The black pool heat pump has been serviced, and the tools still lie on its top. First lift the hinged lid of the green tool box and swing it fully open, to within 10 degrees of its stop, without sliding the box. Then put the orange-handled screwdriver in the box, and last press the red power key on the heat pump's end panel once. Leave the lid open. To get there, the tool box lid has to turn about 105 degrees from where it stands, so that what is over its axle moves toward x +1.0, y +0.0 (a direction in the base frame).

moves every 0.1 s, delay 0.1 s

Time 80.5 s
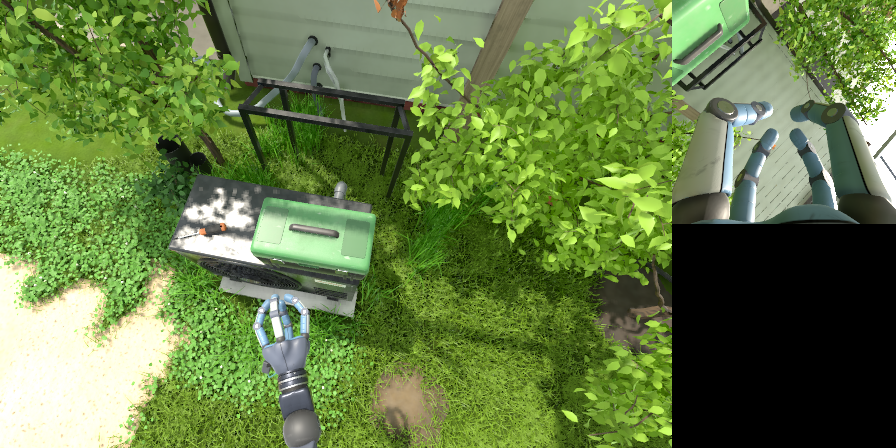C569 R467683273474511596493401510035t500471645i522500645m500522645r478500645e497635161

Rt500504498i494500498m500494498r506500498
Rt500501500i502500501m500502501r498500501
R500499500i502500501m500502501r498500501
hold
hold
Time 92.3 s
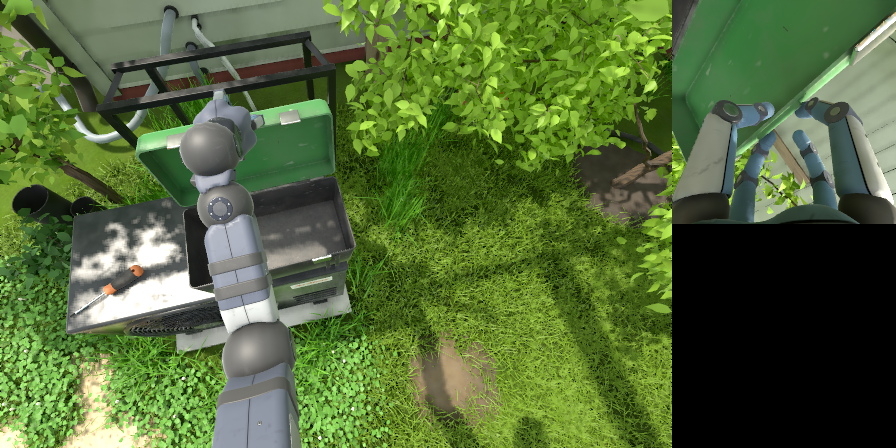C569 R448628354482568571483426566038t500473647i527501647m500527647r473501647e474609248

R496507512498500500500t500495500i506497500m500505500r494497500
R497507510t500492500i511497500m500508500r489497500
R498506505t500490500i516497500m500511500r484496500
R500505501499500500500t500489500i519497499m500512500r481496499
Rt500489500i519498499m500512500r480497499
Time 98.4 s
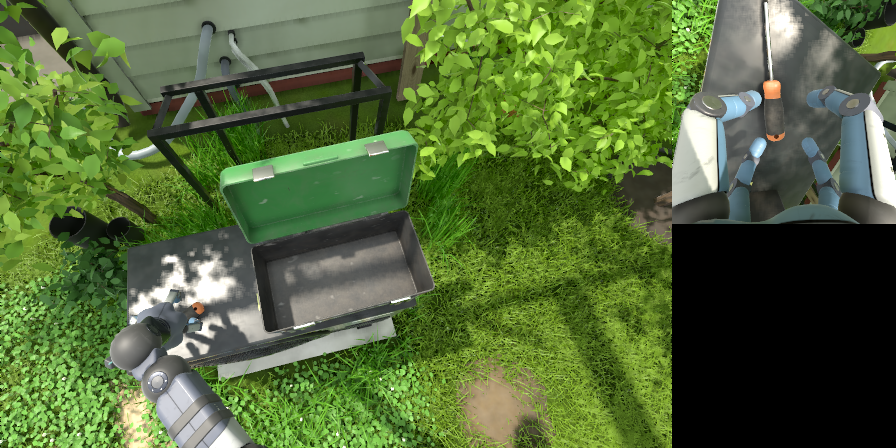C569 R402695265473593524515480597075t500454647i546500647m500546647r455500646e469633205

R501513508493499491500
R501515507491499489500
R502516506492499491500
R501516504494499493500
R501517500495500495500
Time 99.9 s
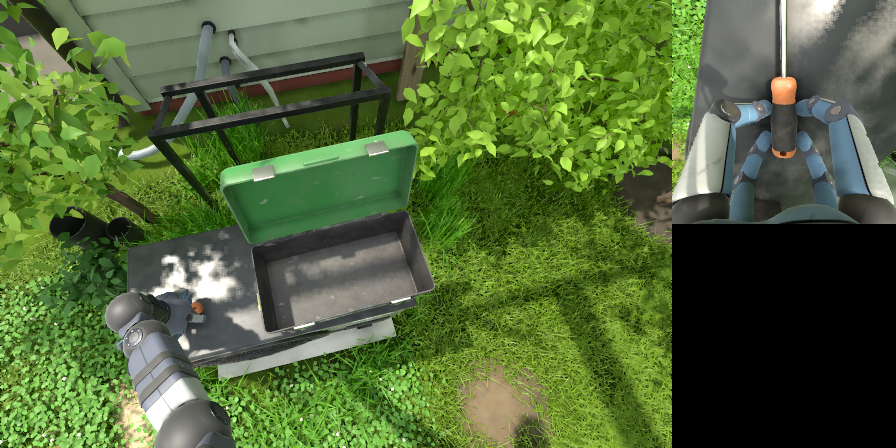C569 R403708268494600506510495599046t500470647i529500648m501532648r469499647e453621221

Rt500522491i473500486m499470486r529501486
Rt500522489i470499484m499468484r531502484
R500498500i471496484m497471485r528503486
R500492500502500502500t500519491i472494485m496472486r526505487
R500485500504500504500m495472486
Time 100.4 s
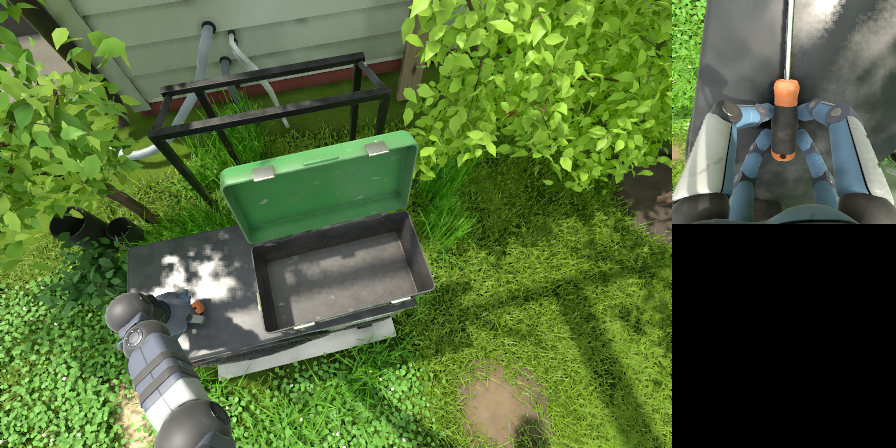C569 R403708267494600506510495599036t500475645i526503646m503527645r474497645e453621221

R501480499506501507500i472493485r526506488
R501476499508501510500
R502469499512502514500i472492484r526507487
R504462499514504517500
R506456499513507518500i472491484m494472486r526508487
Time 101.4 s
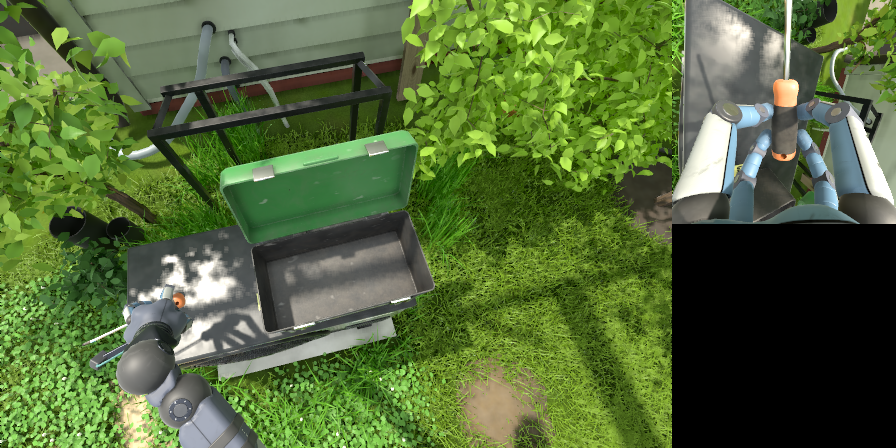C569 R406671268457580541534472590036t500475646i526502646m503527645r474497645e480637197

R501488501i472489484m492472486r526511486
hold
R500500501i471488483
hold
Ri471487483m491472486r526512486
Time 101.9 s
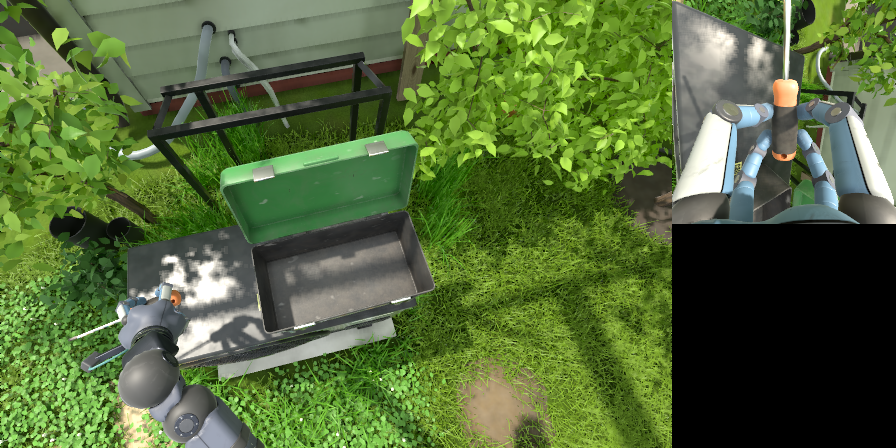C569 R407665269453576546540472587037t500474646i526502646m503527645r474498645e482638195

hold
R506498501501502501500
R516495504501504501500
R530492506502507501500i471486483m490472486r526513486
R542488511504509502500
R551488512504510501500
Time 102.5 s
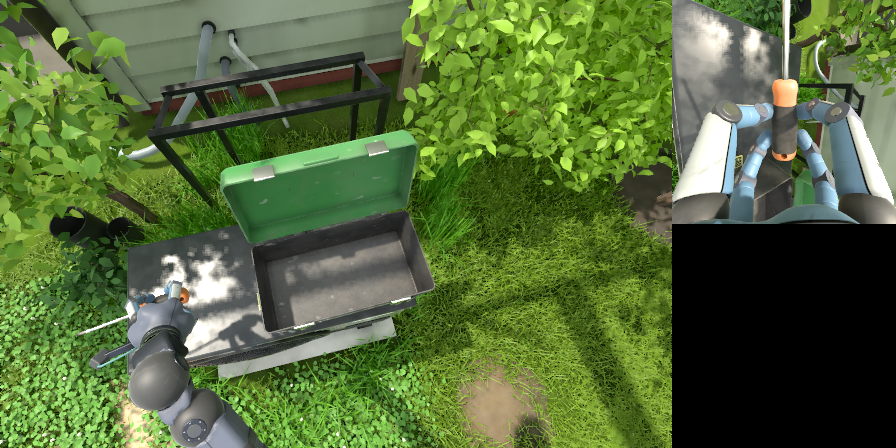C569 R414663270455574550545471584037t500474646i526502646m503527645r474498645e485638192

R555489513504511499500i471485483m489472486r526514486
R555492514504509496500
R555496515504507493500
R557499516504506491500t501520490i471484483m488472486r526515486
R558501515503506490500
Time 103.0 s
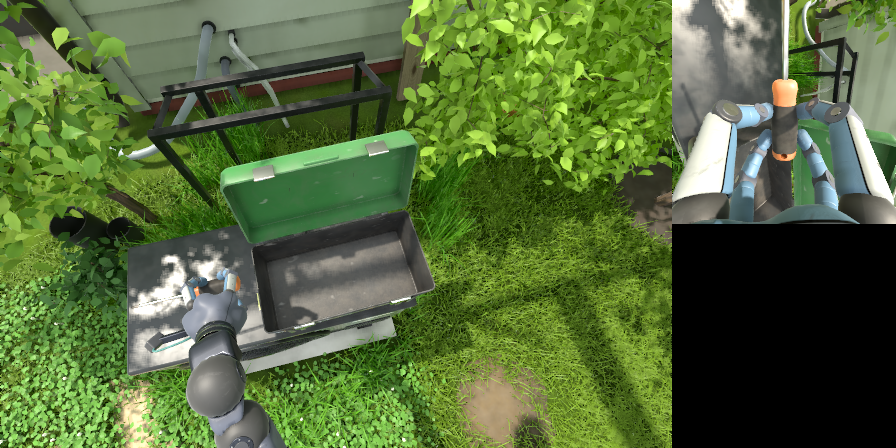C569 R442658277467571562557463573037t500474646i526502646m503527645r474498645e492638184

R558502515503505489500
R558502515503505488500
R557504515503505488500t501519490m487472486r526515486
R557508515501505489500
R556514515498504489500
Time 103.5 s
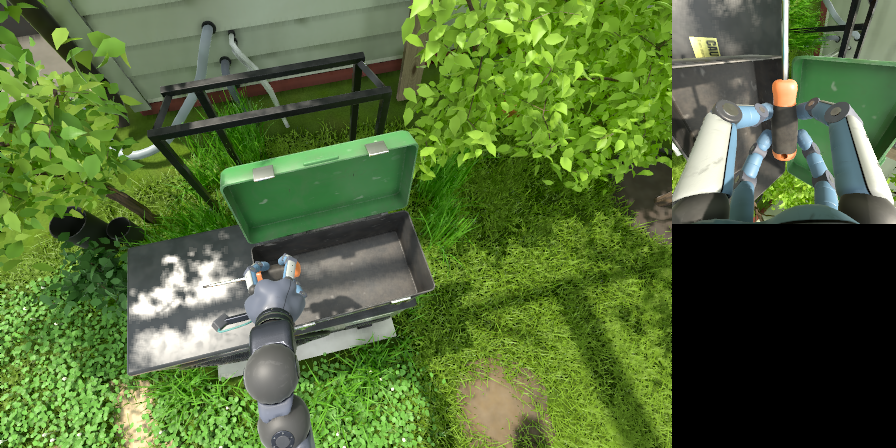C569 R472659285487572568554448566037t500474646i526501646m503527646r474498645e491638181

R554520515496504490500t501519491m486472486r526516486
R549528513493503492500
R540535510490502493500
R528541508487502495500
R514546505485501498500t501519490m485472485r526517485
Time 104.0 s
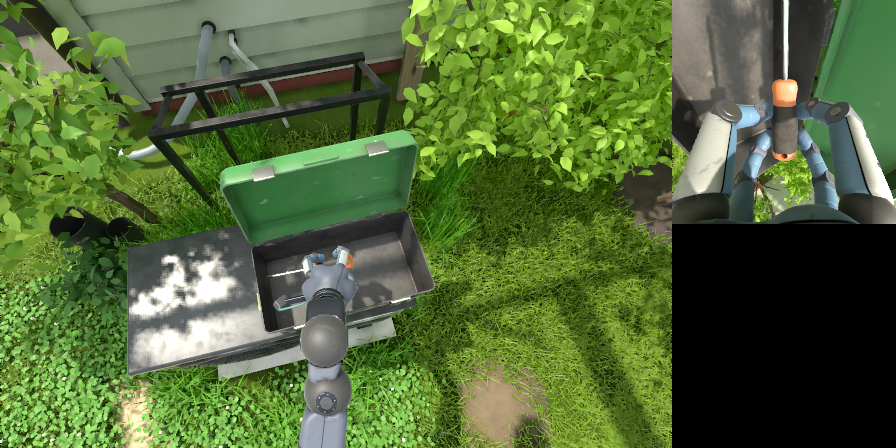C569 R498672292504579561549446568037t500474646i526501646m503527646r473498645e491638189

R506547503484500501500
R502545502484500504500
R500539502484499506500
R500532501485499507500t501519491m484472486
R501524500488499507500
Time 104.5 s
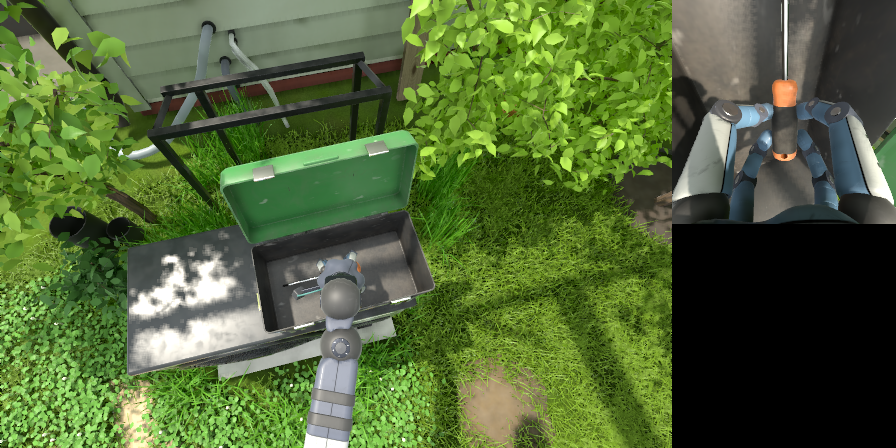C569 R502696293501593536550468581037t500474645i526502646m503527646r473499645e494637204

R500517500491499505500
R500513500494499502500
R499511500496500501500t501519491m483472485
R500509500497500501500t501510496i484492493m491484494r515508494
R500505500t500500499i499500500m500499500r501500500
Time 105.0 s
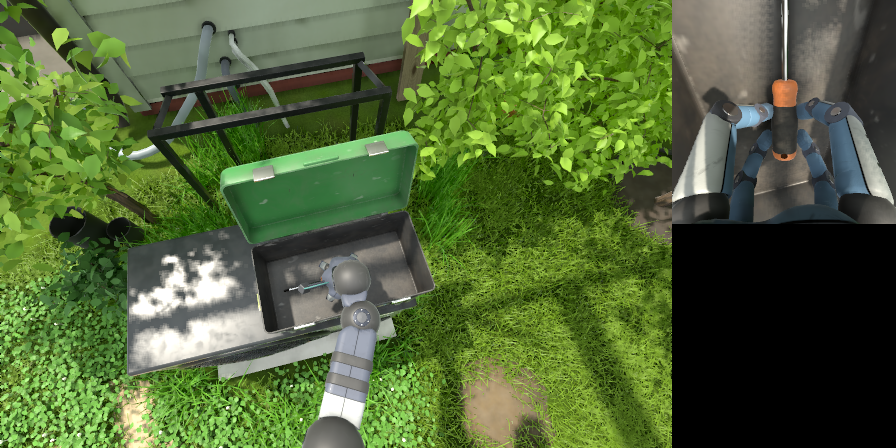C569 R502706292494597522551485585037t500474645i526502646m503528646r473499645e498633215

Rt500499500i501500500m500501500r499500500
hold
R500500500t500499500i500499500m499501500r499501500
Ri500498500
Rt500495500i504498500m498505500r495502500
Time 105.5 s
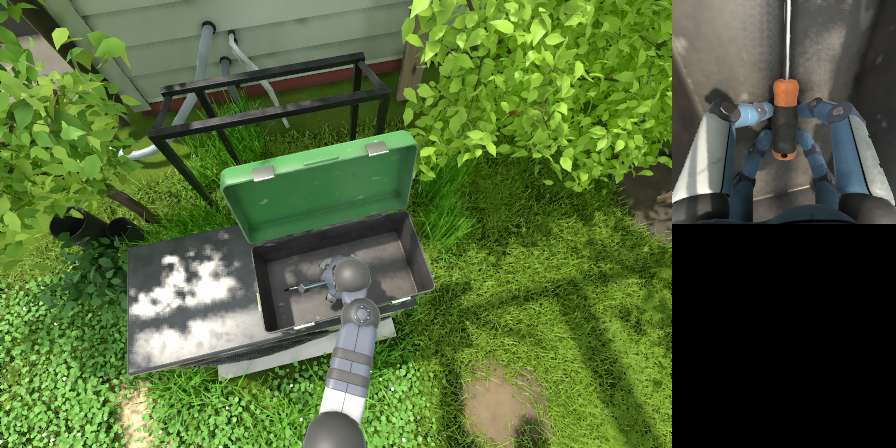C569 R502707292493598520551486585041t500472646i529503646m504530646r472497646e498633216

Rt500489501i510497500m497510500r489503501
Rt500487500i515497499m496514499r484503500
R500493500502500499500t500491501i510498500m498508500r490501501
R500483500506500498500t500496500i505500500
R500474498511501495500r499500500
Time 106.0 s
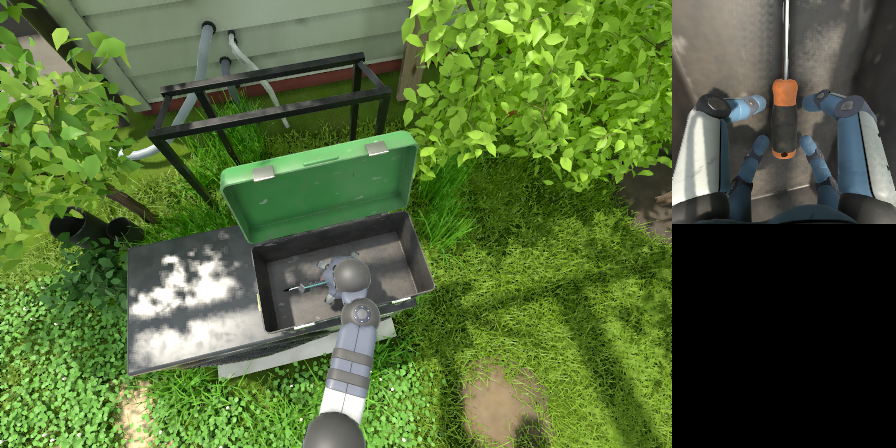C569 R502706293494598521551485585065t500460646i541500646m500541646r459500646e498633215

R499467498516502492500r501500500
R498459497519502492500i499500500
R499452497519501494500
R501450498517499495500t500503500i497500500m500497500r503500500
R501452498515497495500t500506500i494500500m500493500r506500500
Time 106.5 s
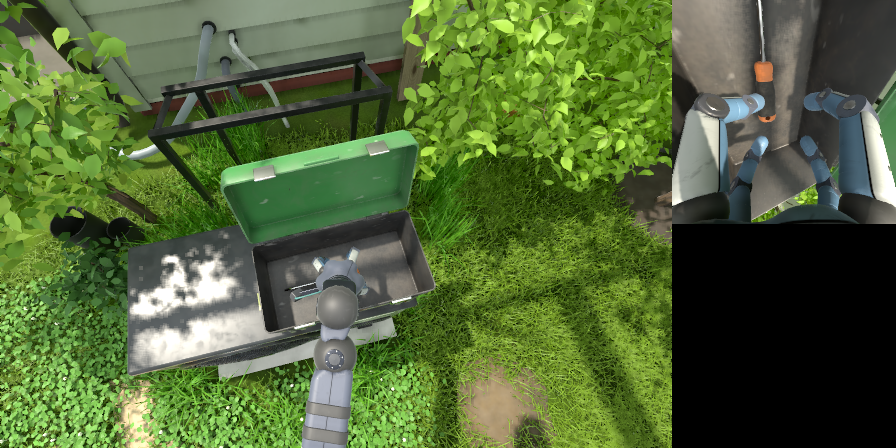C569 R502687292505588547549457575066t500459646i541500646m500542646r459500646e492638197

R500464496511490491500t500510500i491500500m500490500r509500500
R500481493505481485500t500511500i489500500m500489500r511500500
R499493491501474479500t500511500i489500500m500488500r512500500
R499497489499470475500t500511500i489500500m500488500r512500500
R499498487499468474500t500511500i488500500m500488500r512500500
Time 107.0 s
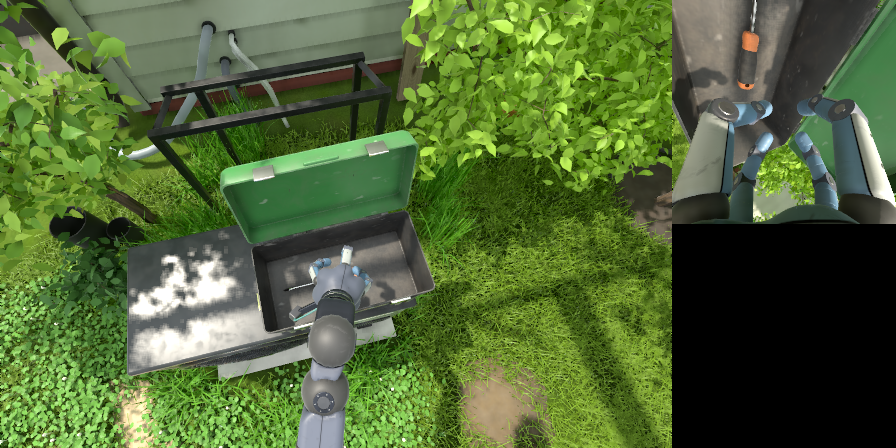C569 R502671290507578562518438576042t500472646i530500646m500530647r470500647e490639187

R499498488498467473500t500511500i488500500m500488500r512500500
R499498488498467473500t500512500i488500500m500488500r512500500
R498497489498467473500t500501499i496500499m500496499r504500499
R499497488498468473500t500506497i490500495m500490495r510500495
R499497488499468472500t500501500i498500500m500498500r502500500
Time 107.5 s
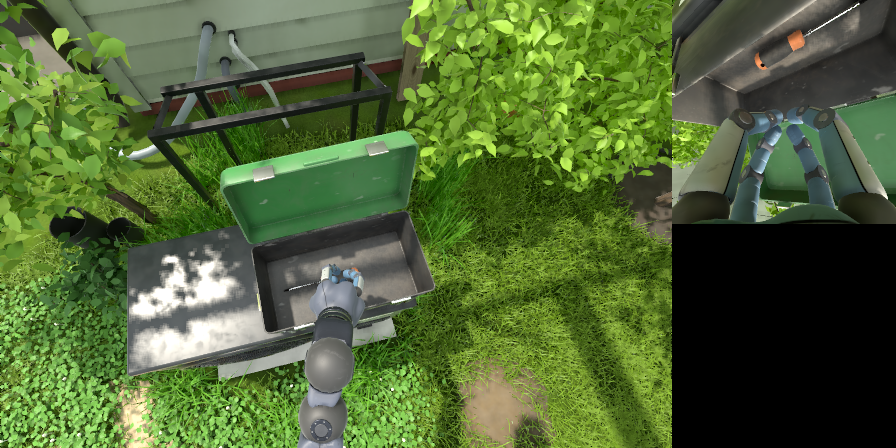C569 R501669283507576564444450566011t500487646i515500647m500514647r486500647e490638179

R499498489499469473500i497500501m500497501r503500501
R499498489498471475500t500501502
R499497491498474477500t500503499i496500498m500496498r505500498
R499498492499479481500t500511494i484500491m500484491r516500491
R499499494499484486500t500502499i498500499m500497499r503500499
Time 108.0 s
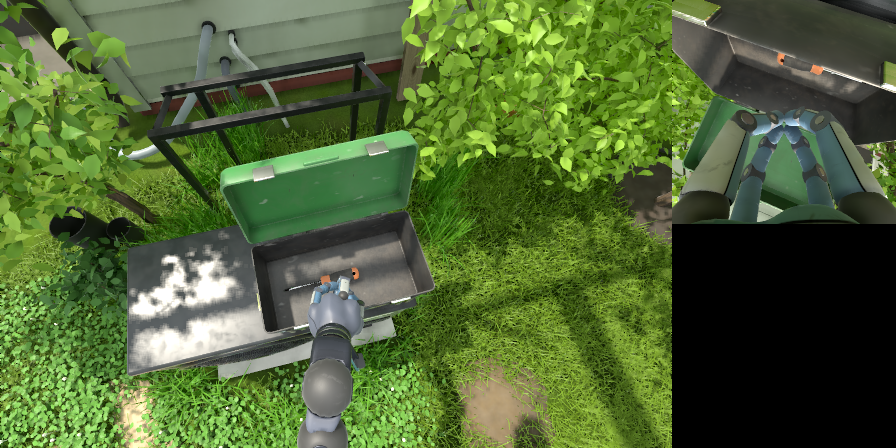C569 R501668278507575566403489523005t500489646i511500646m500510646r489500646e489637172

R500499496499489490500t500502499i497500499m500497499r503500499
R500499498500493494500t500501500
hold
hold
hold
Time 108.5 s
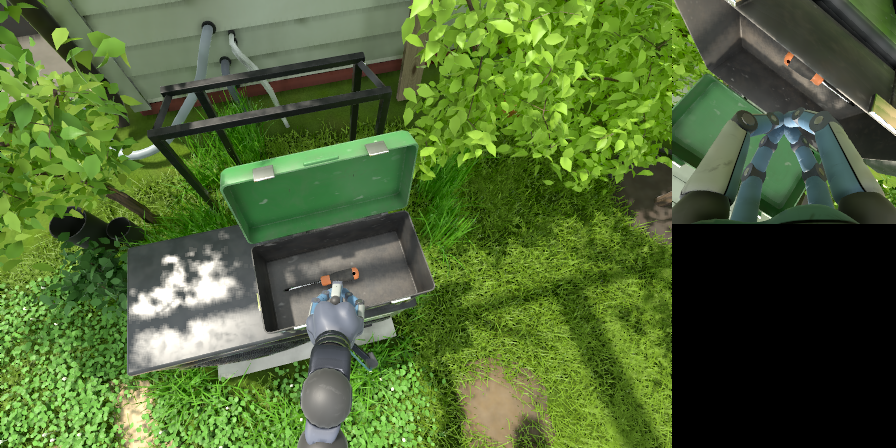C569 R500667276507574567400506504003t500490646i510500646m500509646r491500646e488637169

Rt500500501i500500501m500501501r499500501 B500499500
B501496502
B502490507
B503483512
B504476516
B506469521
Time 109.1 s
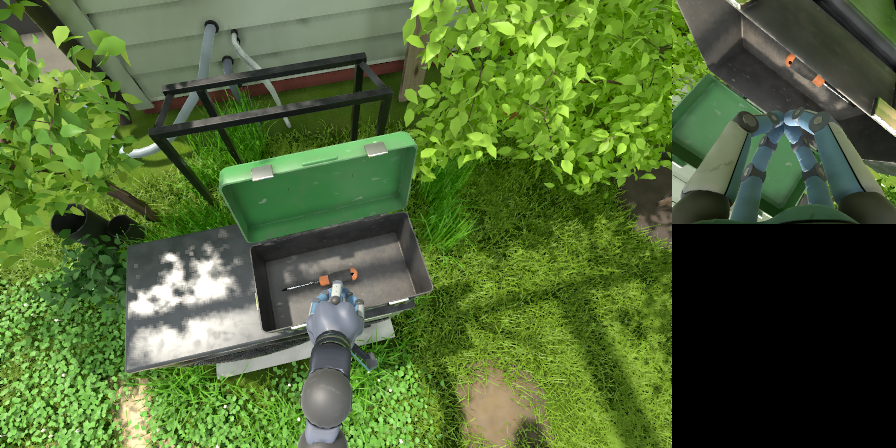C569 R500667276507574567400506505005t500489647i511500647m500511647r489500647e488637169

B508463525
B509457529
B510451533
B512446537
B513442540
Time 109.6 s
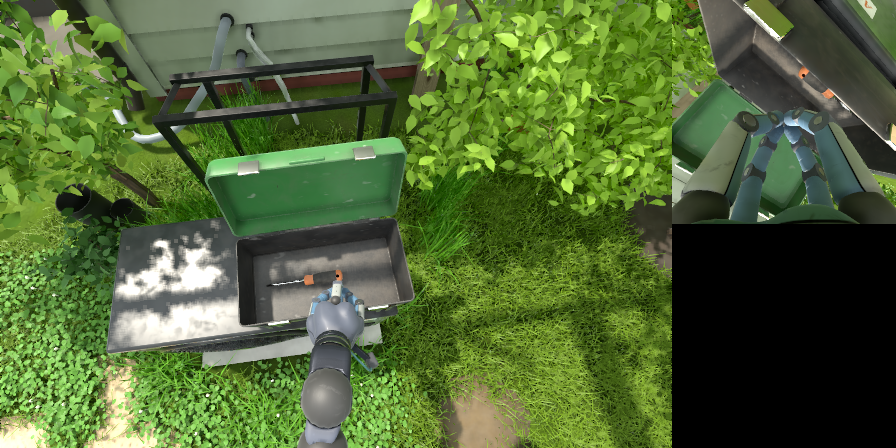C569 R500667276507574567400506505005t500489647i511500647m500511647r489500647e488637169

B514438543
B514435545
B515432546
B516431547
B516429549
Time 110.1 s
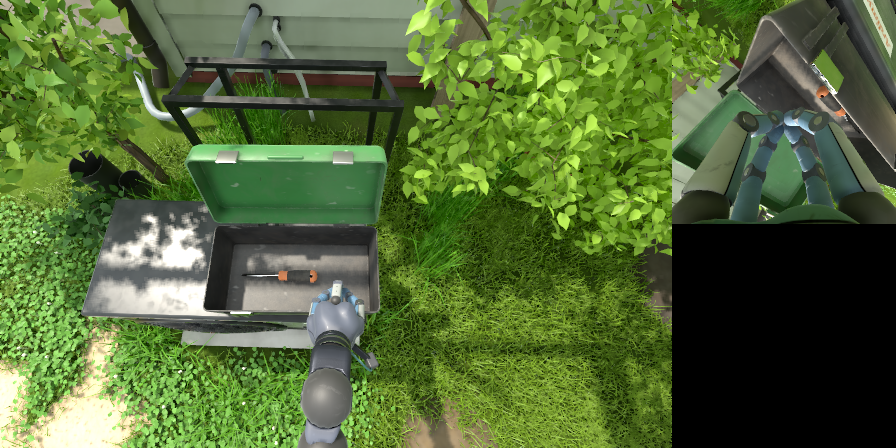C569 R500667276507574567400506505005t500489647i511500647m500511647r489500647e488637169

B516429549
B516429549
B516430548
B516431548
B515433546
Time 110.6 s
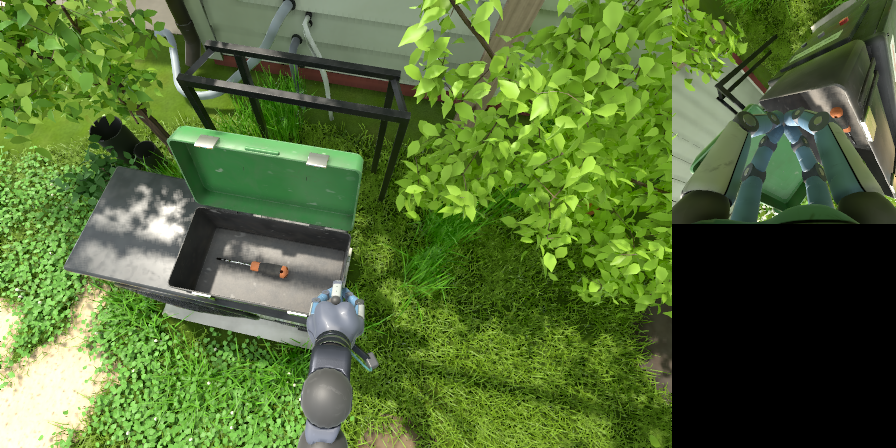C569 R501667276507574567400506505005t500489647i511500647m500511647r489500647e488637169

B514436544
B513440541
B513445538
B511449535
B510454531
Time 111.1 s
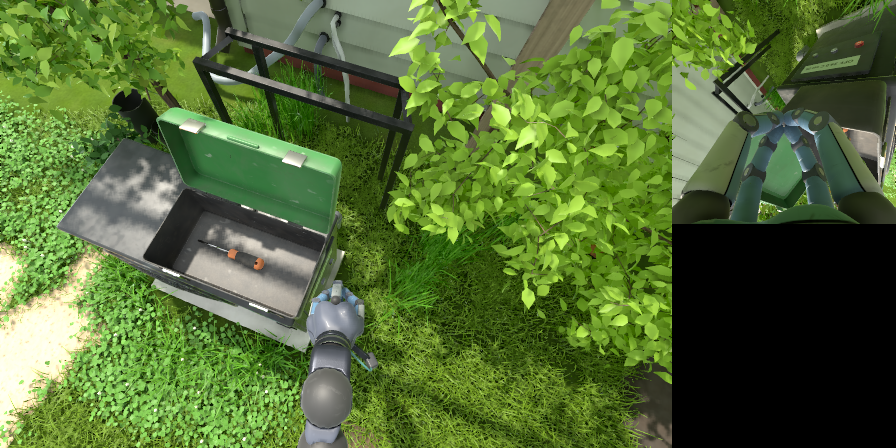C569 R501667276507574567400506505005t500489647i511500647m500511647r489500647e488637169

B508460527
B507466523
B505473519
B504479514
B503486510
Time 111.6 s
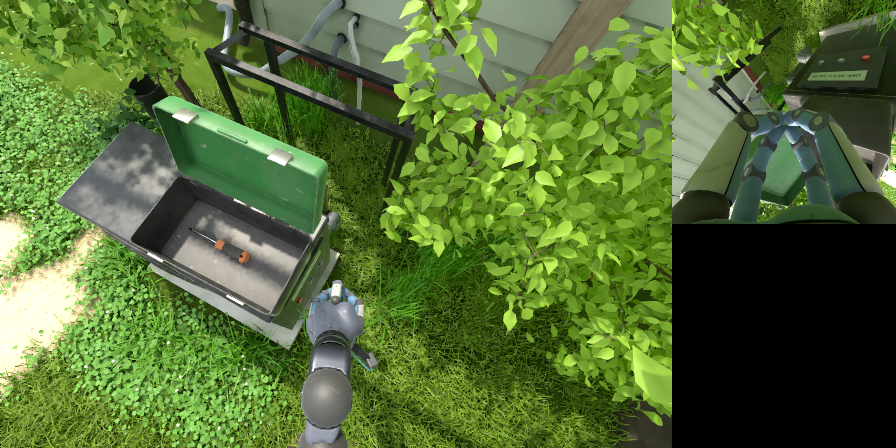C569 R501667276507574567400506505005t500489647i511500647m500511647r489500647e488637169

hold
hold
hold
hold
hold
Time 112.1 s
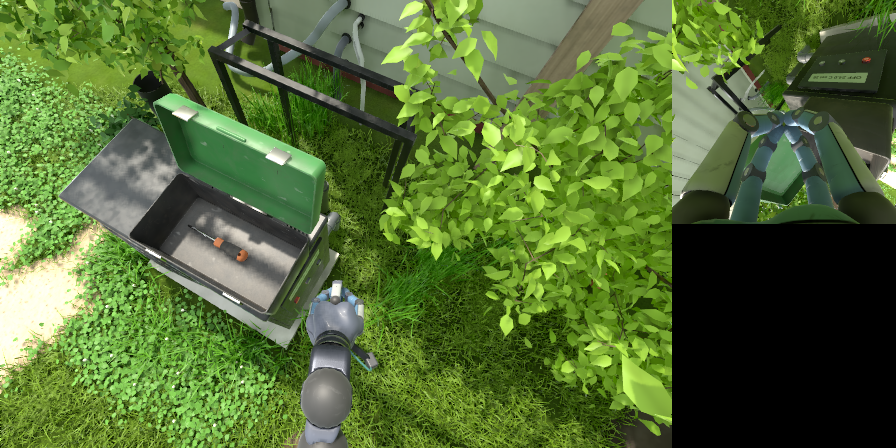C569 R500667276507574567400505505005t500489647i511500647m500511647r489500647e488637169

hold
hold
R500502500
R500508500e500508500
R500515500e500516500
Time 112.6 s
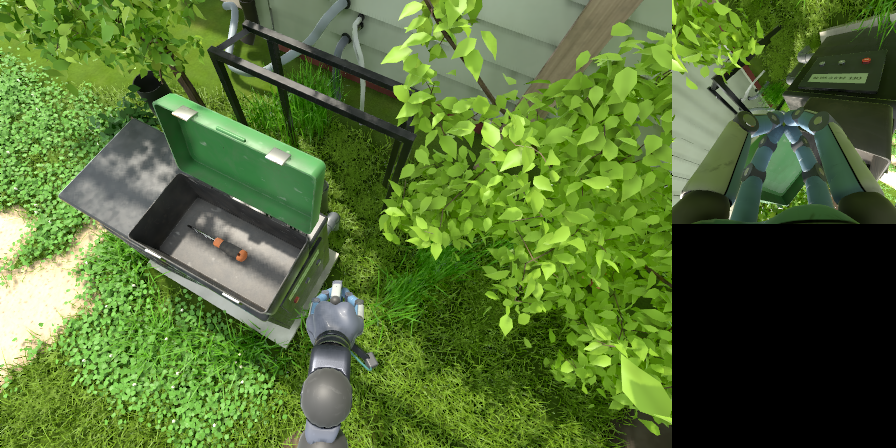C569 R500668276507574567400505504005t500489647i511500647m500511647r489500647e488637169

R500520500e500521500
R500524500e500521499
R500526500e500521499
R500524500e500521499
R500521500e500521500
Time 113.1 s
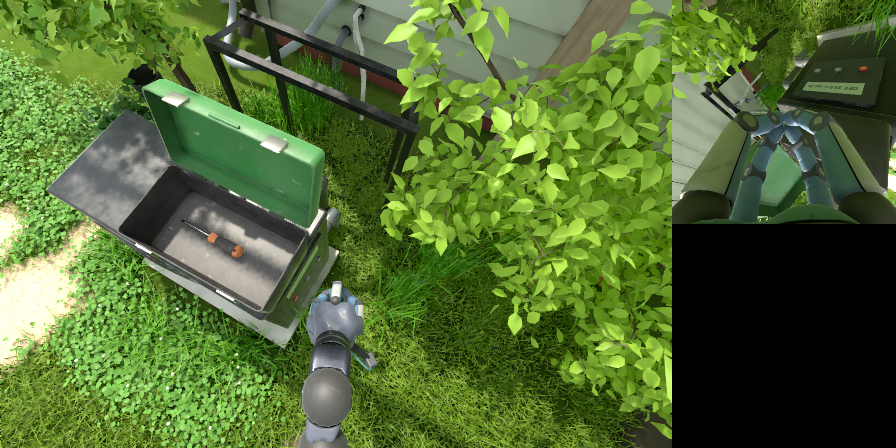C569 R500669276507574567400505504005t500489647i511500647m500511647r489500647e488636169

R500520500e500521500
R500520500e500521500
R500520500e500521500
R500521500e500521500
R500521500e500521500
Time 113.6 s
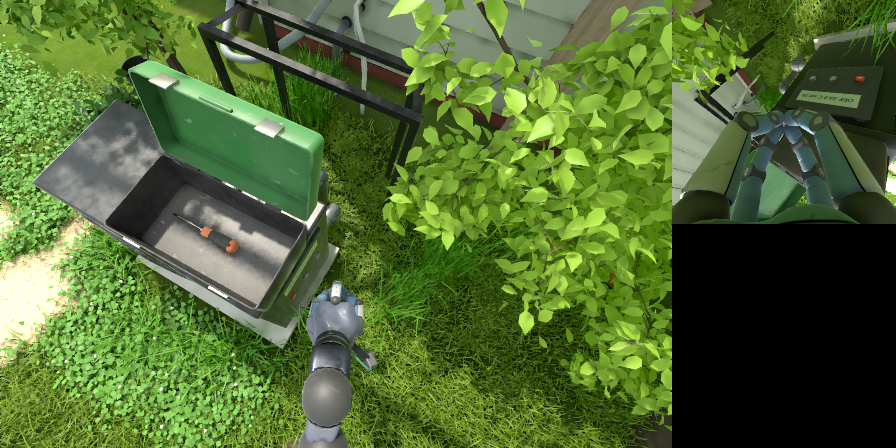C569 R500669276507574567400505504005t500489647i511500647m500511647r489500647e488636169

R500521500e500521500
R500520500e500521500
R500518500e500521500
R500513500e500520501
R500506500e500512501
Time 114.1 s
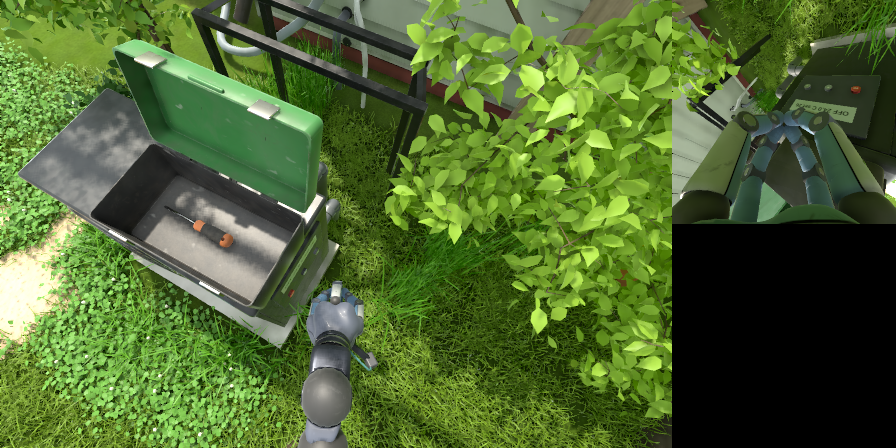C569 R500668276507574567400505504005t500489647i511500647m500511647r489500647e488636169

hold
hold
hold
hold
R498510500501497500500
R495521500503494501500
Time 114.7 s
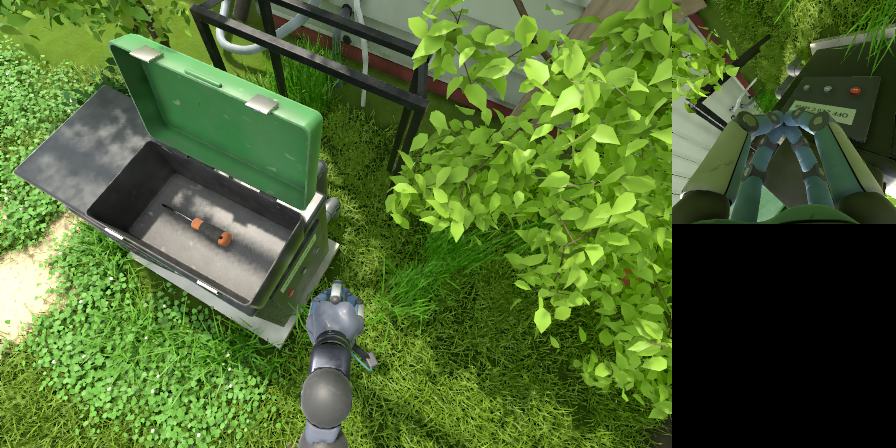C569 R500667276507574567400506504005t500489647i511500647m500511647r489500647e488637169

R490534498504490503500
R486543498505487504500
R484549498506485505500
R484552499507483505500
R484553499508483505500
